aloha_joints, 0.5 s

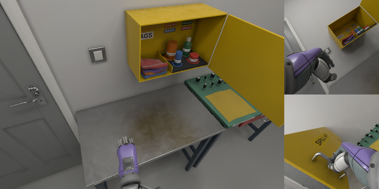R joints 25 45 53 110 112 -73 53, 408 -379 400, 28 96 0, 96 -28 0, 0, tips 15 43 123, 22 51 126, 5 45 123, -12 44 120. L joints 81 84 -69 133 -10 -39 93, 534 254 252, 70 -12 -71, -70 11 -71, 22, tips 15 -28 124, 21 -65 125, 4 -66 125, -12 -66 122. Torso joints 425. Base. Camera 258 321 824, 65 -28 -70, -37 -93 2
[1.410, 1.470, -1.198, 2.323, -0.169, -0.684, 1.626, 0.23, 0.015, -0.028, 0.124, 0.021, -0.065, 0.125, 0.004, -0.066, 0.125, -0.012, -0.066, 0.122, 0.435, 0.783, 0.923, 1.922, 1.953, -1.272, 0.916, 0.00, 0.015, 0.043, 0.123, 0.022, 0.051, 0.126, 0.005, 0.045, 0.123, -0.012, 0.044, 0.120, 0.425, 0.000, 0.000, 0.000]

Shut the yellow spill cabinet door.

[1.409, 1.469, -1.199, 2.321, -0.170, -0.683, 1.627, 0.23, 0.015, -0.028, 0.124, 0.021, -0.065, 0.126, 0.004, -0.066, 0.125, -0.012, -0.066, 0.121, 0.397, 0.726, 0.780, 2.241, 1.776, -1.069, 1.136, 0.01, 0.019, 0.066, 0.112, 0.019, 0.032, 0.117, 0.005, 0.041, 0.121, -0.011, 0.043, 0.120, 0.425, 0.000, 0.000, 0.000]
